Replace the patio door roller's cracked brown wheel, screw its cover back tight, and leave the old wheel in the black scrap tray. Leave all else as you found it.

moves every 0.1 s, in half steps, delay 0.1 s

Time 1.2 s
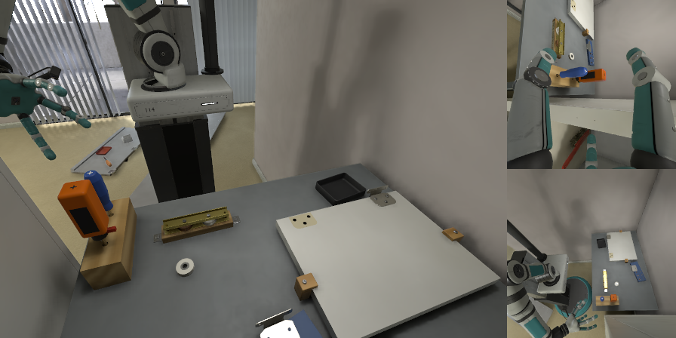C536 R392556361573540445454469417158t500410647i585472647m553573647r447573647l415472647e400453433

hold
R502498502500500502500t500504500i496501500m498497500r502497500l504501500
R507498503501500504500t500507500i493502500m496494500r504494500l507502500
R515498503502498508500t500510500i491503500m494492500r506492500l509503500
R521496504502498512500t500510500i491503500m494492500r506492500l509503500
R525492503503496516500t500509500i490503500m494492500r506492500l510503500
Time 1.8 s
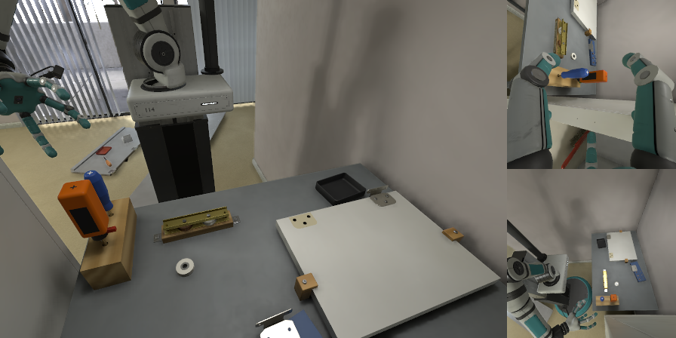C536 R394556362572544446456468416146t500419647i577475647m548565647r452565647l423475647e402452435

R531492504504494520500t500506500i490504500m494491500r506491500l510504500
R538492505505494524500t500505500i490504500m494491500r506491500l510504500
R544490504505494526500t500505500i490503500m494491500r506491500l510504500
R545490501507492527500t500506500i490503500m494491500r507491500l510503500
R546492497508490529500t500507500i489503500m493491500r507491500l511503500
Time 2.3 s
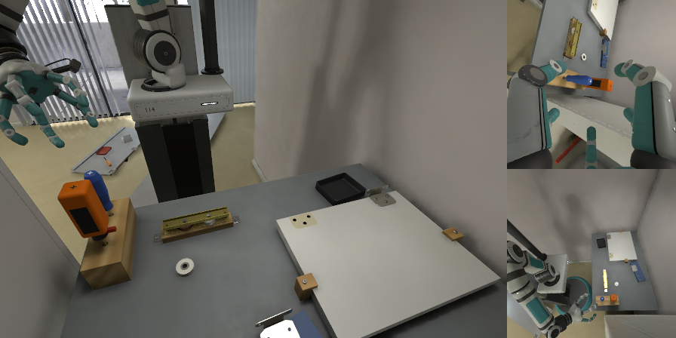C536 R403554363563560452468463413118t500430647i562480647m539553647r461553647l438480647e416448443

R543492492508488531500t500508500i489503500m493491500r507491500l511503500
R540492488510488531500t500509500i489504500m493491500r507491500l511503500
R540494484510488529500t500509500i489504500m493491500r507491500l511504500
R537494479510488529500t500509500i489504500m493491500r507491500l511504500
R534496475510488529500t500509500i494502500m496495500r503495500l506502500
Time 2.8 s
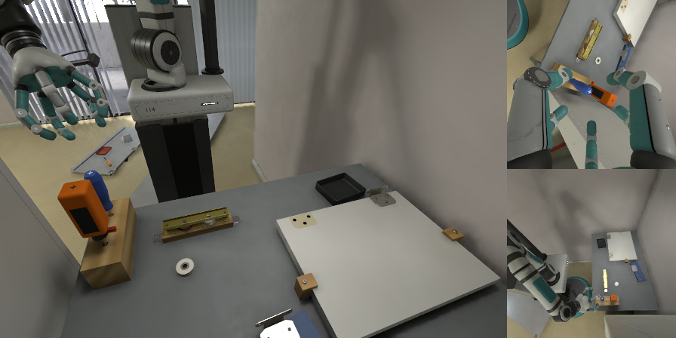C536 R414553360548580464488465407087t500442647i546485647m529539647r472539647l454485647e428447454

R533496469511486526500t500510500i494502500m497495500r503495500l505502500
R530496464511486526500t500510500i496501500m497496500r503496500l504501500
R526498458511486526500t500506500
R523500451511486526500t500506500
R519502443513486526500t500504499i495502499m497496499r503496499l505502499
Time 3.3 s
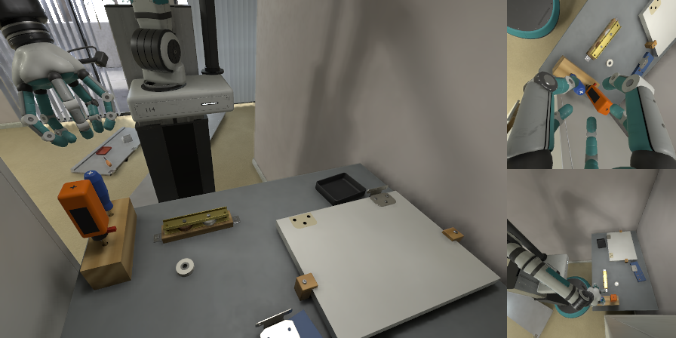C536 R422553350529593479509475403067t500455647i539487647m524533647r476533647l461487647e427447452

R515504440513486524500t500509497i488504496m493490496r507490496l512504496
R512504438512486522500t500502500i500500499m500501500r499501500l500500499
R509504441512488520500i504499501l497499501
R508504446512490518500l494498502
R505502454509490517500i503499501
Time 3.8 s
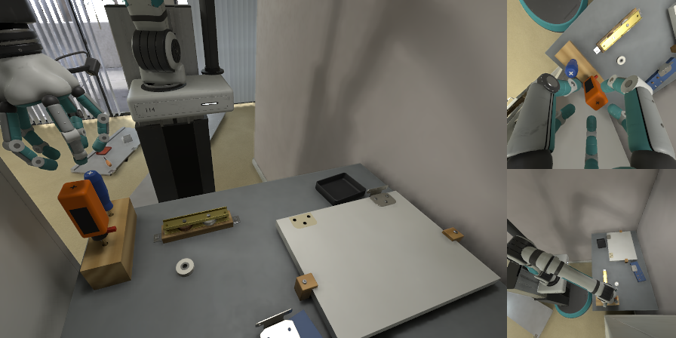C536 R425554334510599493525491403061t500460647i536488646m522531646r477531646l464488646e425449433

R505502462507492513500m501501500
R503500473506494509500
R501500484503496506500
R498500492
R500498498500500500500
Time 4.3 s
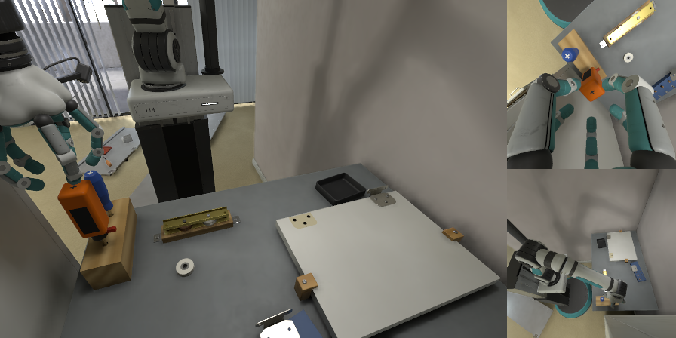C536 R426555326500600500531500405064t500460647i538488647m523533647r476532647l463488647e427453420

hold
hold
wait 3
R497498505
hold
hold
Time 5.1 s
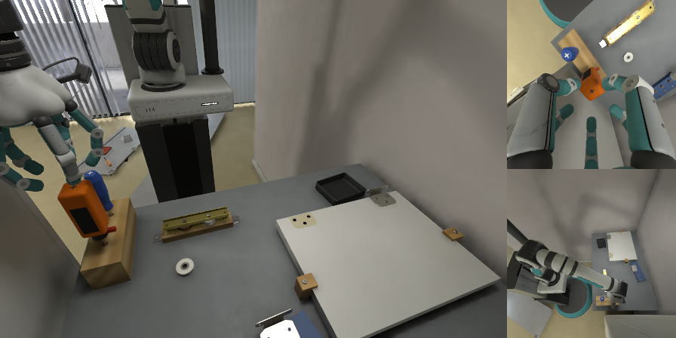C536 R426555326500600500531500405064t500460647i538488647m523533647r476533647l463488647e427453420

hold
R498506500
R500516500
R502532500
R504548499500498500500
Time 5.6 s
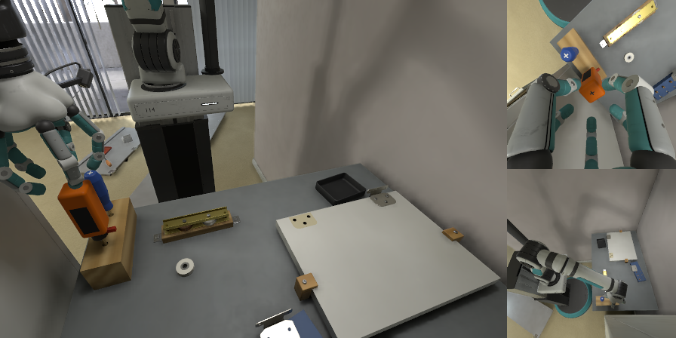C536 R426558326500600500531500405064t500460647i538488647m523533647r476533647l463488647e427453419

R502564500
R498572502t500502500i498501500m499498500r501498500l502501500
R499568504t500506500i495502500m497495500r503495500l505502500
R498556502t500509500i492503500m495493500r505493500l508503500
R498540502t500511500i490503500m494491500r507491500l510503500
